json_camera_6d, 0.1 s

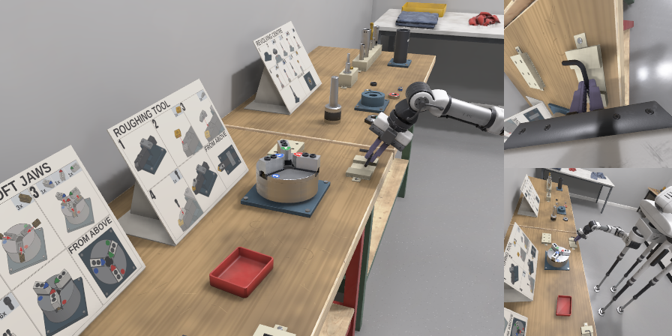R 347 -35 1549, -46 70 55, 80 59 -8, 7. Base. Camera 688, -1 -90 -43
{"arm": {"position": [0.347, -0.035, 1.549], "rotation": [0.383, -0.401, 0.832, 0.803, 0.590, -0.085], "gripper": 0.007}, "base": [0.000, 0.000, 0.000]}

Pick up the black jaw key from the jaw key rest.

{"arm": {"position": [0.347, -0.044, 1.545], "rotation": [0.382, -0.403, 0.832, 0.802, 0.591, -0.082], "gripper": 0.000}, "base": [0.000, 0.000, 0.000]}
